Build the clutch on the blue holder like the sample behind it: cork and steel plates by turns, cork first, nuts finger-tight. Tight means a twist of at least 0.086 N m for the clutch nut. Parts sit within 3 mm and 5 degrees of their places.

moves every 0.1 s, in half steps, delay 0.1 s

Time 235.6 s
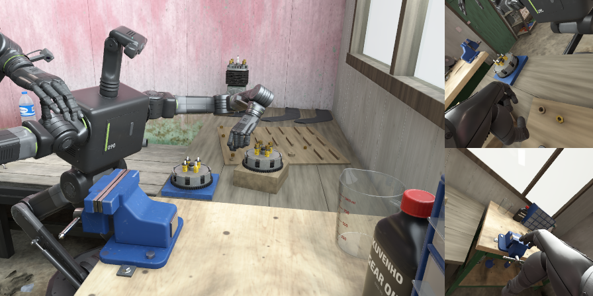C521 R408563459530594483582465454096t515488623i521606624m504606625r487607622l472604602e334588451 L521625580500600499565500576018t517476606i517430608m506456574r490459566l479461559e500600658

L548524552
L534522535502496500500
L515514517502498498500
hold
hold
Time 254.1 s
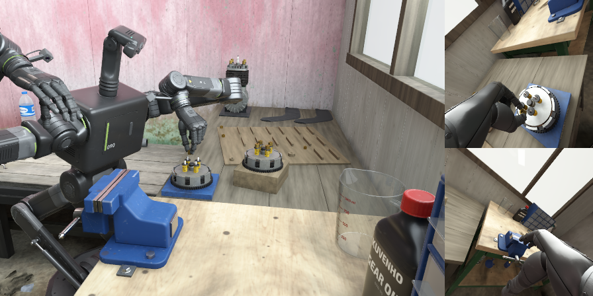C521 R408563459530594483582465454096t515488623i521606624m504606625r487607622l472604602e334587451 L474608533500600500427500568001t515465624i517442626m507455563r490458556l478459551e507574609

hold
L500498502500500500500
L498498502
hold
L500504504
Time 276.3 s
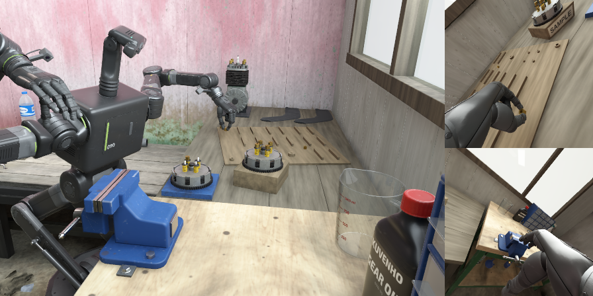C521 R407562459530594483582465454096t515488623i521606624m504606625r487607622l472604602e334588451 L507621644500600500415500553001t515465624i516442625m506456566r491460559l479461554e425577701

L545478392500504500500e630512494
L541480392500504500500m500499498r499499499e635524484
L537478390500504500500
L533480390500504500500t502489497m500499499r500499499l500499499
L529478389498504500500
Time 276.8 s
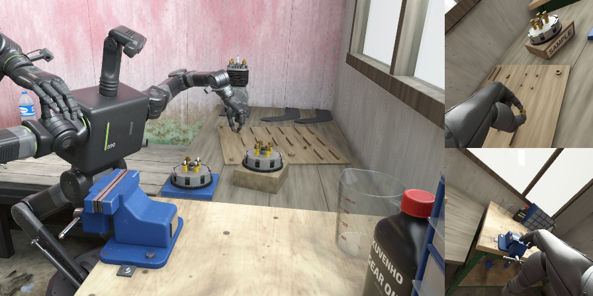C521 R408562459530594483582465454096t515488623i521606624m504606625r487607622l472604602e334588451 L517616618500600500417499556001t515465624i516442625m506455564r490459557l478460552e460584695

L523478387498504498500
L515478385500504498500r499499499l500499499
L507478384500506500500e623550388
L499478384500506500500
L489478384
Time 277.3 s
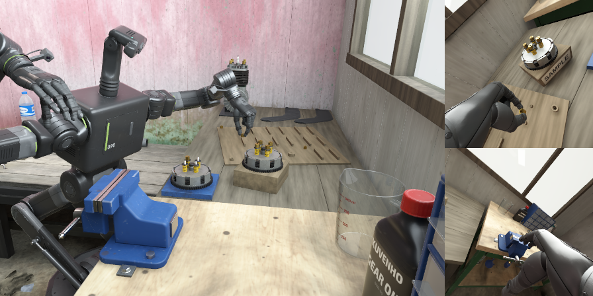C521 R408563459530594483582465454096t515488623i521606624m504606625r487607622l472604602e334588451 L522611589499600500419500559001t516465624i516442625m506455563r490458556l478458551e492598671

L477480389500504498500
L465480391500506498500
L453480396500506500500
L442480400500506500500e538472398
L430482409e528456411
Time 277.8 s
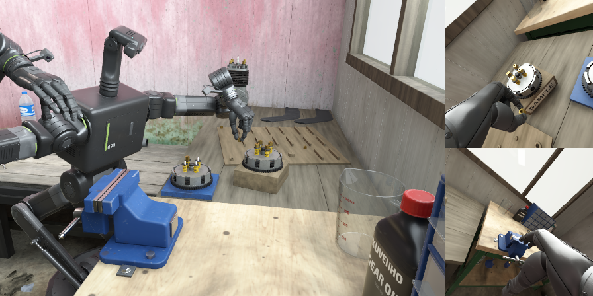C521 R408563459530594483582465454096t515488623i521606624m504606625r487607622l472604602e334588451 L514606562500600500422500562001t516465624i516442625m506455563r490458556l478458551e507597642

L420484419498504498500e517436423
L415488424498504500500e511430425
L411488428498506500500e503424424
L411488430e498434416
L411486430500504500500e490432408
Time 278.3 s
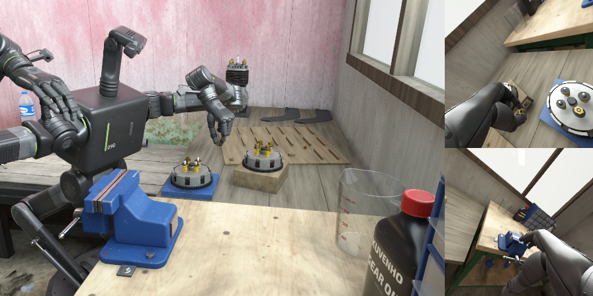C521 R408563459530594483582465454096t515488623i521606624m504606625r487607622l472604602e334588451 L494603541501600500424500565001t516465624i516442625m506455563r490458556l478458551e509580622

L413488428500504502500e482436403
L419500434500504502500e480456409
L427512441498504500500e480478415
L452528464
L477536485
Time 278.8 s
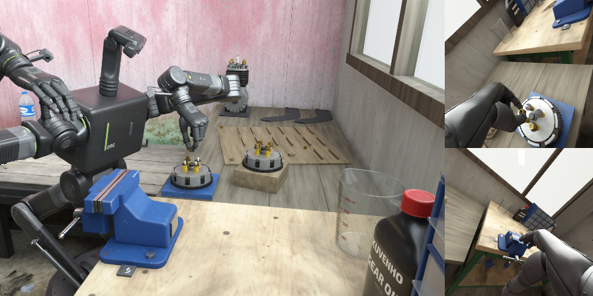C521 R408563459530594483582465454096t515488623i521606624m504606625r487607622l472604602e334587451 L474604525501600500426500567001t516465624i516442625m506455563r490458556l478458551e505571601

L494526498
L498510502
hold
hold
hold
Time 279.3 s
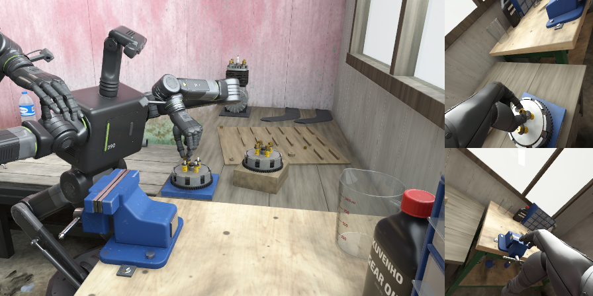C521 R408563459530594483582465454096t515488623i521606624m504606625r487607622l472604602e334587451 L473608523500600500426501567001t516465624i516442625m506455563r490458556l478458551e505573600

hold
hold
L498496506
hold
L498496506
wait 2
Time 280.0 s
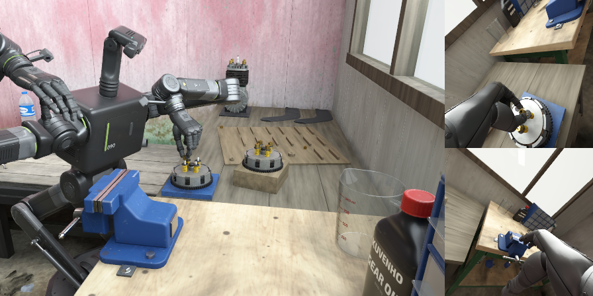C521 R408563459530594483582465454096t515488623i521606624m504606625r487607622l472604602e334587451 L472608524500600500426500567001t516465624i516442625m506455563r490458556l478458551e505573600

hold
L500504500
L500510500
L498514500
L498514502
hold
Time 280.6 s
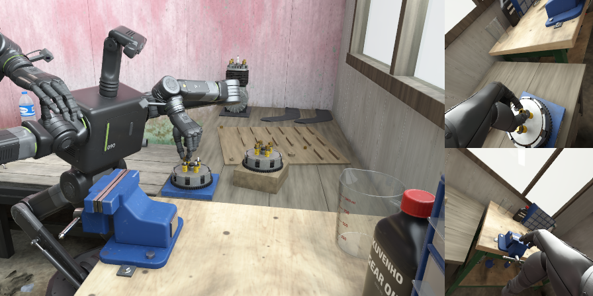C521 R408563459530594483582465454096t515488623i521606624m504606625r487607622l472604602e334587451 L472611524500600500426500567001t516465624i516442625m506455563r490458556l478458551e506574600

hold
hold
L500500502500522500500
L500500502500550500500
L500500502500580500500
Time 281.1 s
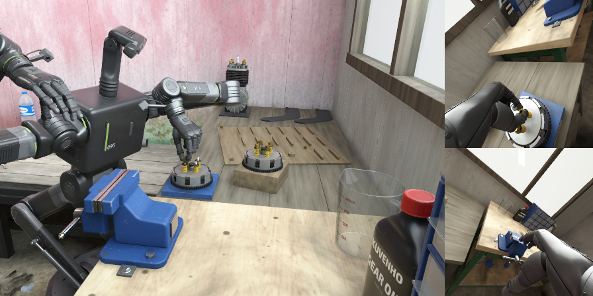C521 R408563459530594483582465454096t515488623i521606624m504606625r487607622l472604602e334587451 L472611524500600500433500574002t516465624i516442625m506455563r490458556l478458551e507577604

L498500502500598500500t502489496i501509497r500499500
L498500502500608500500e512550556
L498500502498612502500
L498498502498612502500
L498500502498614502500
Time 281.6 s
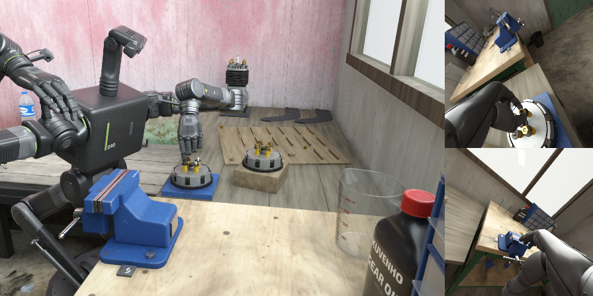C521 R408563459530594483582465454096t515488623i521606624m504606625r487607622l472604602e334587451 L472611524500600500512500599001t517465624i516442625m506455563r490457556l478458551e510589614

L498498502500612500500
L498498502500606500500
L498498502498572500500
hold
hold
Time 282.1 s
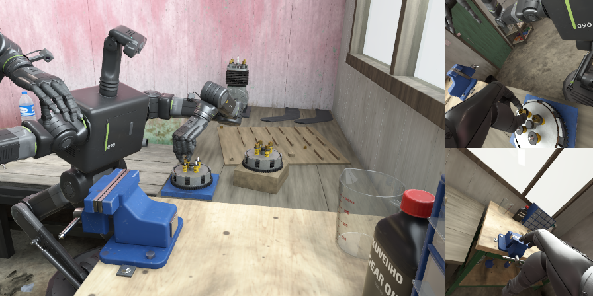C521 R408563459530594483582465454096t515488623i521606624m504606625r487607622l472604602e334587451 L472611523499600500579501562002t517465624i516442625m507455563r490457556l478458551e508595604

L498498504500500500500
Lt499489496
hold
Lt500494499i501505499
L498498504500500498500t501500500i500500501
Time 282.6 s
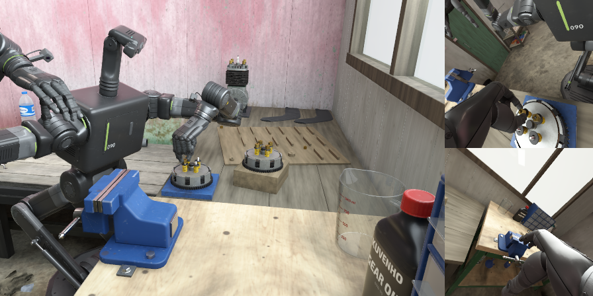C521 R408563459530594483582465454096t515488623i521606624m504606625r487607622l472604602e334587451 L472611524499600500579501561002t516465624i516442625m507455563r490457556l478458551e508595604

L494498510t501501500i500499500
L487498521t501502500i500499500
L483498513t501502500i500498499
L481498487t500502500m500500502r500501501l500501501
L495498468t499502500i499497500m500499504r500501502
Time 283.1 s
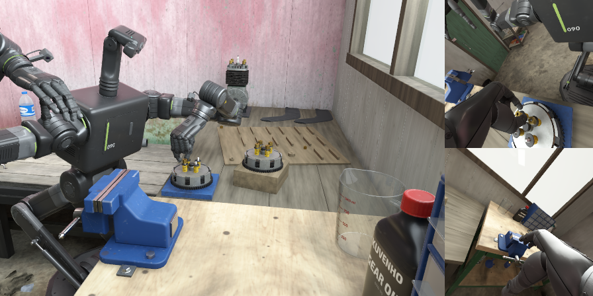C521 R408563459530594483582465454096t515488623i521606624m504606625r487607622l472604602e334587451 L470611525500600500579500561005t517468624i516440625m507455563r490457556l478458551e508595605

L520498465m500501506r500502506l501502505
L539498484t495498499m500501505l501501504
L544500508t491495499m500502504r500501504e505496516
L524498535t495495499m500501503r500500502l500500502
L494496548t499499500m500500502r500500502
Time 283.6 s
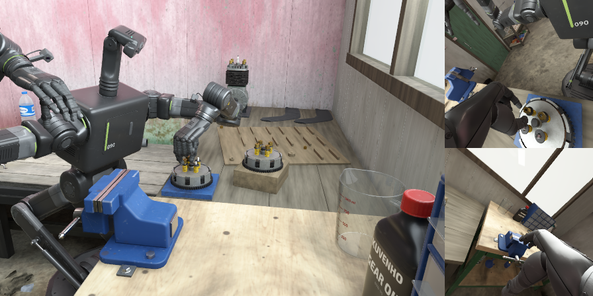C521 R408563458530594483582466454096t515488623i521606624m504606625r487607622l472604602e334588451 L476612522500600500579500561008t515470624i515437625m507456570r490460562l478460555e509595605

L468496537m500500502r500500502l500500502
L453500516m500500502r500500502
L463498486t501501500i501508498l501500501
L484500461i501502499r500500501l501500501
L514500457i500499500
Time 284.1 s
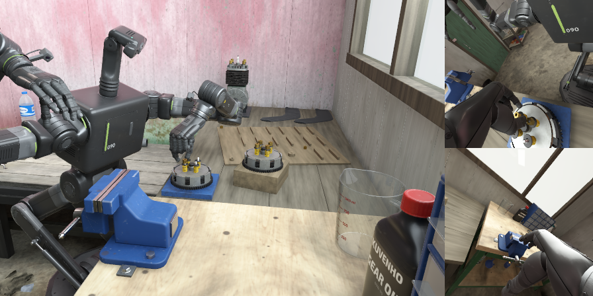C521 R408563459530594483582465454096t515488623i521606624m504606625r487607622l472604602e334587451 L469611525500600500579500561007t515469624i515438625m507457573r490459565l478460558e508595603

L539498474500500500500i500499501r500500501l500501501
L544498500t492495499
L531498529t494494499
L504498546t499498500
L476498545m499500501l501500501e506498534
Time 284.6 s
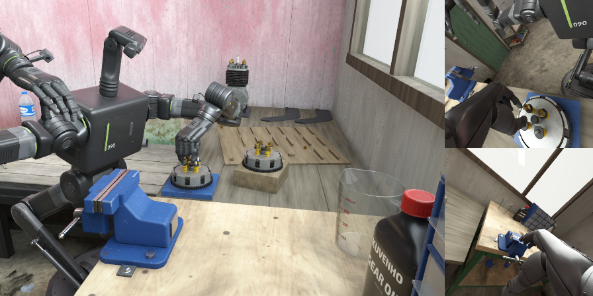C521 R408563458530594483582466454096t515488623i521606624m504606625r487607622l472604602e334588451 L476611523500600500579500561008t514469624i515436626m507457573r490460566l478461559e509596606

L457498524t501501500
L458498496i501508498
L477500467i500503499
L504500456i499500499
L529498469i500499500
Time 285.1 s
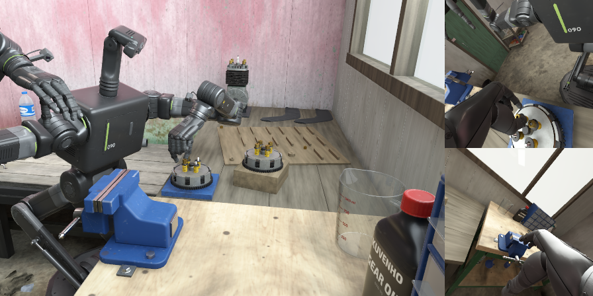C521 R408563459530594483582465454096t515488623i521606624m504606625r487607622l472604602e334588451 L469612523500600500579500561010t518472625i515438625m506457574r490459566l479461560e508594602

L546498492t494496499
L537498518t493493499
L514498543t498497500
L484498547t500499500
L459498532t501500500
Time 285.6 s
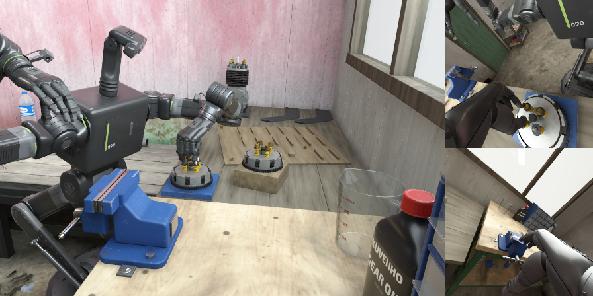C521 R408563459530594483582466454096t515488623i521606624m504606625r487607622l472604602e334587451 L476612524500600500579500561008t514469624i515435626m506456574r490459566l479461560e509595605

L456498506t501501500i501508499e500492492
L469498473i500505499
L492498458i500501500
L522498463
L541498484t496496499
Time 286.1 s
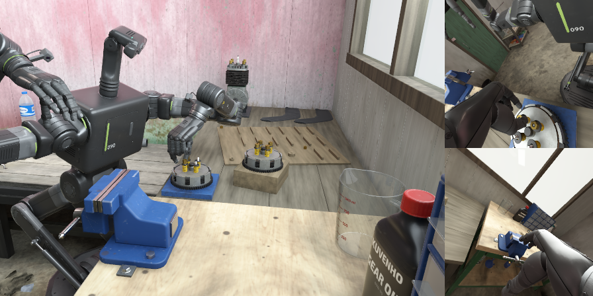C521 R408563459530594483582465454096t515488623i521606624m504606625r487607622l472604602e334588451 L469611522500600501579500561012t521474625i515437625m506457574r490459566l479461560e508594602

L544500510t492493499
L524498535t497496499
L494498548t500499500
L468498537
L453500516t501501500
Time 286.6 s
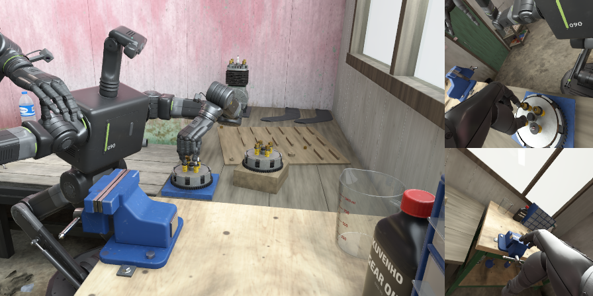C521 R408563459530594483582465454096t515488623i521606624m504606625r487607622l472604602e334587451 L474612526500600500579500561011t514469624i514430627m506456574r490459566l479461560e509596607

L463498486i501507498
L484498461i500502499e492488458
L512498459e492488466
L537498474i499499501
L544500500t493494499
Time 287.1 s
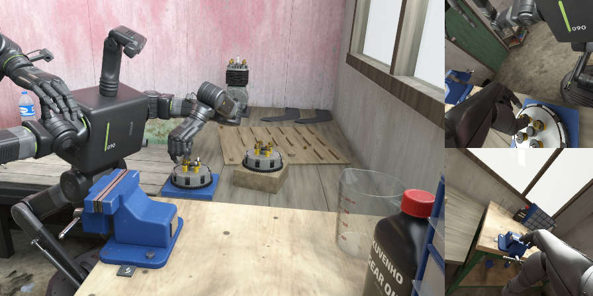C521 R408563459530594483582465454096t515488623i521606624m504606625r487607622l472604602e334587451 L471611521500600500579500561013t521476625i516437625m506457574r490459566l479461560e508594602

L531500529t495494499
L504498546t499498500
L476496545
L457498524t501501500
L456498494i502509498
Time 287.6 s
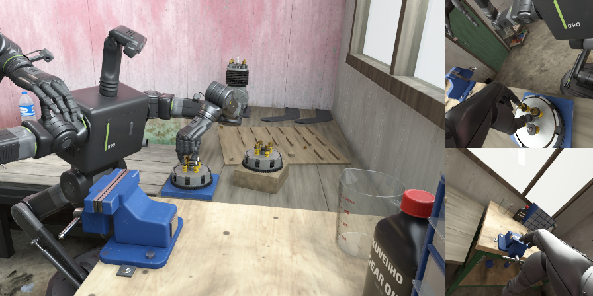C521 R408563459530594483582465454096t515488623i521606624m504606625r487607622l472604602e334587451 L473612527500600500579500561010t514469624i514432627m506456574r490459566l479461560e509596608

L475498467i501504499
L504500456i500501499
L531498469i499499500e497490478
L546498492t494496499
L537498518t493493499
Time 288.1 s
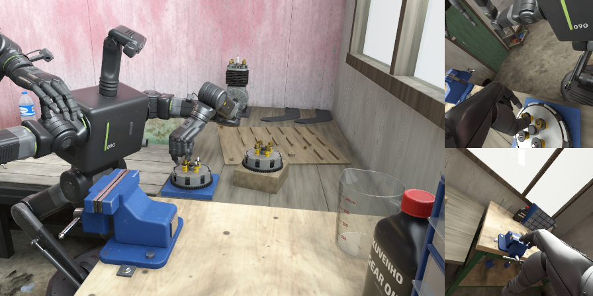C521 R408563459530594483582465454096t515488623i521606624m504606625r487607622l472604602e334588451 L472612520500600500579500561011t517474625i515437625m506457574r490459566l479461560e508594602

L514498543t498497500
L486498545
L463498528t501501500
L462500512i501508499
L478498503i501506499
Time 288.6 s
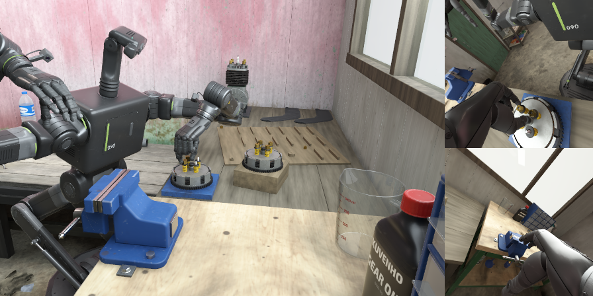C521 R408563459530594483582465454096t515488623i521606624m504606625r487607622l472604602e334588451 L473612526500600500579500561010t514469624i514432626m506456574r490459566l479461560e509595607

Lt501500500i500502500
hold
Lt503500500i500499500
L498498500
L491498484
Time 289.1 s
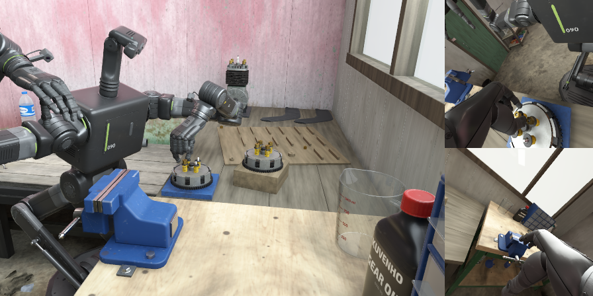C521 R408563459530594483582465454096t515488623i521606624m504606625r487607622l472604602e334588451 L470612526500600500579500561007t514469624i516437625m506457574r490459566l479461560e509595606

L489498470
L506498466
L531498473t498499500
L542500494t493495499
L537500518t493493499e505498526
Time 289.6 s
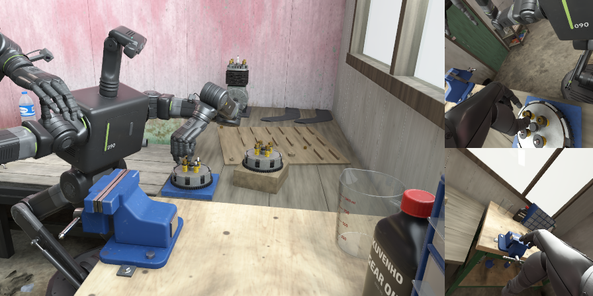C521 R408563459530594483582465454096t515488623i521606624m504606625r487607622l472604602e334588451 L473612520500600500579500561010t516471625i516437625m506456574r490459566l479461560e508595601

L514498541t498498500
L486496549
L461498532t501501500
L454498508i501509499
L469498477
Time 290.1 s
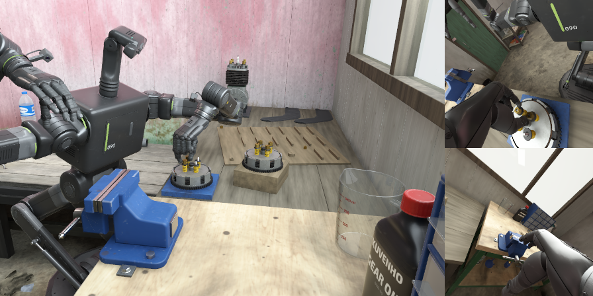C521 R408563459530594483582465454096t515488623i521606624m504606625r487607622l472604602e334587451 L470612527500600500579500561009t513471624i515436626m506457574r490459566l479461560e509595607

L490498458i500501500
L518498461
L539498478
L542500504t493493499
L527498531
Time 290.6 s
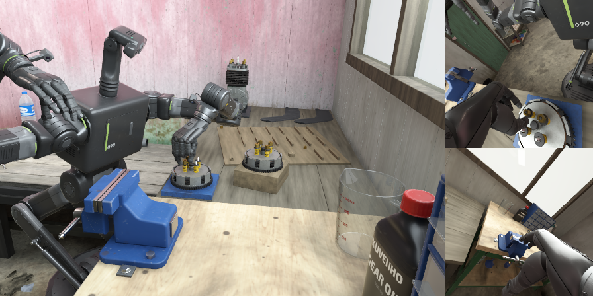C521 R408563459530594483582465454096t515488623i521606624m504606625r487607622l472604602e334588451 L474612520500600500579500561010t516472625i516437626m506457574r490459566l479461560e508595601

L500496546t499499500
L476498543
L459500522t500501500i501505499e500496508
L460498496i501508498e497490484
L477498469i500503499
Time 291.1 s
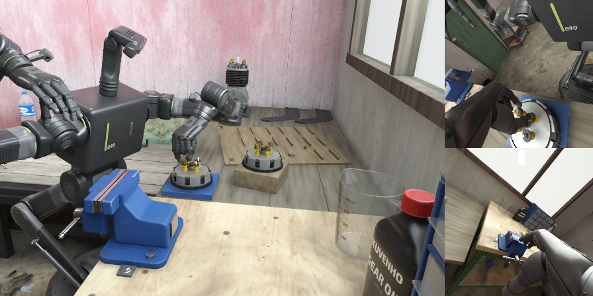C521 R408562459530594483582465454096t515488623i521606624m504606625r487607622l472604602e334587451 L470612526500600500579500561008t514470624i515437626m506457574r490459566l479461560e509595607

L500500458
L527498469i500499500
L542498488t495496499
L537498514t494493498
L520498539t499497499
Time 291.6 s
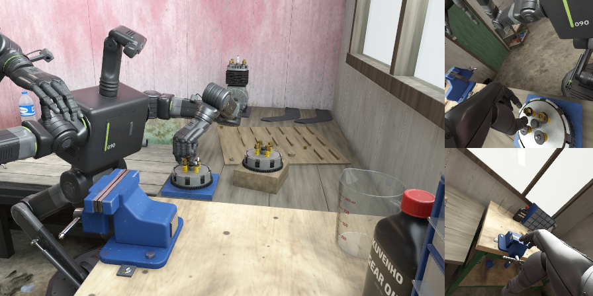C521 R408563459530594483582465454096t515488623i521606624m504606625r487607622l472604602e334588451 L474612521500600500579500561009t515471625i516437625m506457574r490459566l479461560e508595602

L490498546t500499500
L468498535
L456500512i501508499
L463498484t500501500i500507499e497490474
L484498463t501500500i500502500
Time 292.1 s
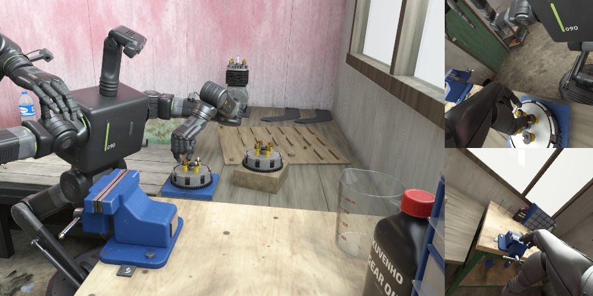C521 R408563459530594483582465454096t515488623i521606624m504606625r487607622l472604602e334587451 L469612526500600500579500561008t514470624i515437625m506457574r490459566l479461560e509595606

L512498459
L535498476i500499500
L546498498t493495499
L531500525t495493499
L508498544t499498500
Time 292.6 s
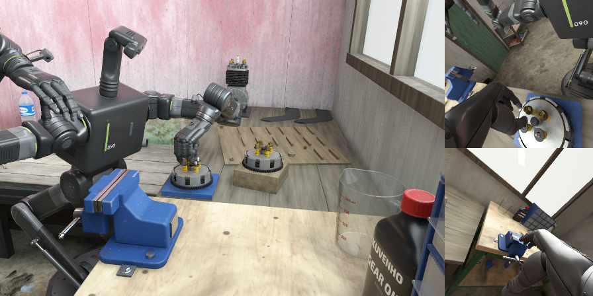C521 R408563459530594483582465454096t515488623i521606624m504606625r487607622l472604602e334588451 L476612522500600500579500561008t515470624i516437625m506457574r490459566l479461560e508595604

L480498543
L459498530t501501500
L458498502i501508499
L471498473
L496500460i500501500e492488462
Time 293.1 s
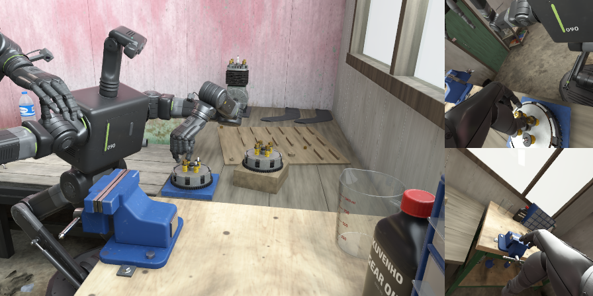C521 R408562459530594483582465454096t515488623i521606624m504606625r487607622l472604602e334587451 L469612526500600500579500561008t514470624i515437626m506457574r490459566l479461560e509596607

L522498463
L539498484
L542500508t492493499
L524500535t497496499
L498496548t500499500
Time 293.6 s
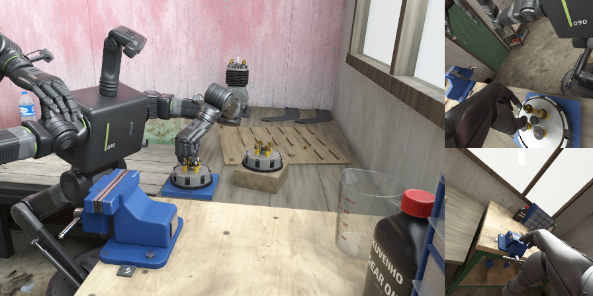C521 R408563459530594483582466454096t515488623i521606624m504606625r487607622l472604602e334588451 L476612522500600500579500561007t515469624i516437626m506457574r490459566l479461560e508595603

L474496535
L463498514
L480498493i501509498
L501498482i500503499
L509500486i500501500
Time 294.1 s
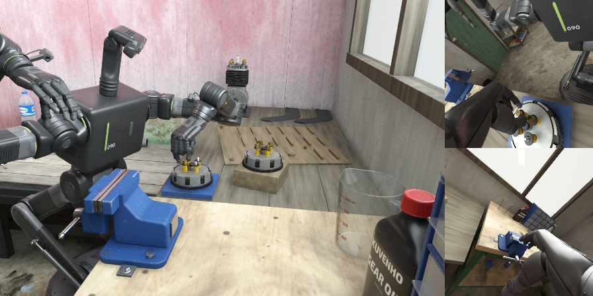C521 R408563459530594483582465454096t515488623i521606624m504606625r487607622l472604602e334587451 L472612525500600500579500561007t515469625i515438625m506457574r490459566l479461560e509595605

Li500499500
hold
hold
L500466502t500504500i499496500
L500434502
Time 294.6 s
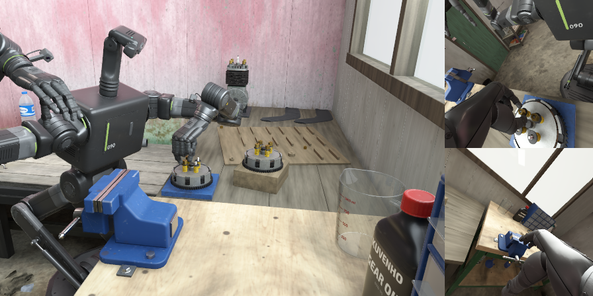C521 R408563459530594483582465454096t515488623i521606624m504606625r487607622l472604602e334588451 L472611524500600500579500561009t515470625i516436625m506456574r490459566l479461560e508595604

L502406504500498500500e497440488
L511400514500494500500
L535414532500480500500
L560442553500468500500
L575470567500462500500
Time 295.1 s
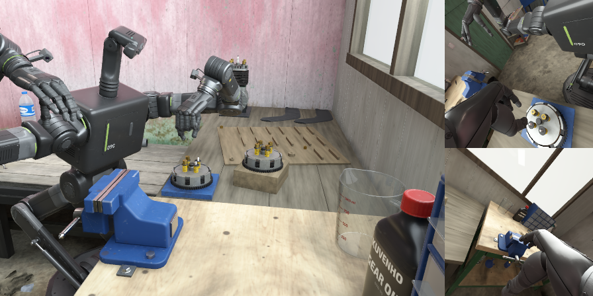C521 R408563459530594483582465454096t515488623i521606624m504606625r487607622l472604602e334588451 L479590529500600500571500570013t515473625i515434625m506456574r490459566l479461560e509583608

L577488569500460500500
L577500567500458500500e502502590
L577504565500458500500
L577506567500460500500
L577508567500460500500
